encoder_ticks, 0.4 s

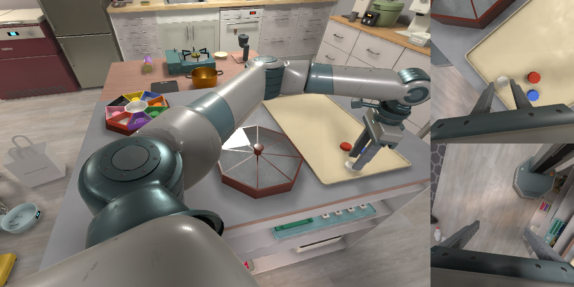R joints -12 124 28 118 -55 85 -141, 437 -395 294, 0 0 -100, 0 100 0, 128. L joints 85 35 -83 82 85 -93 3, 695 234 46, -1 0 -100, 69 72 0, 45. Torso joints 645. Base. Head 62 44. Camera 94 72 536, 33 63 -70, 88 -47 0
1907,3462,2371,3389,1426,3015,440,128,3011,2445,1102,2983,3018,988,2084,45,645,0,0,2048,2754,2550

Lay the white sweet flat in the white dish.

1906,3463,2371,3388,1427,3015,439,128,3010,2448,1101,2984,3017,990,2083,45,645,0,0,2048,2754,2550
